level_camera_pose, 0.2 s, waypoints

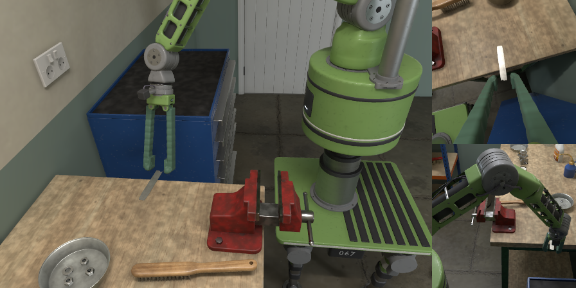R -205 624 768, -11 92 -37, -96 -1 27, 42. Camera 646, -3 58 81, 100 5 0
R449656442489592463404499527042

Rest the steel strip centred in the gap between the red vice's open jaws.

R449661442489592463404500527027
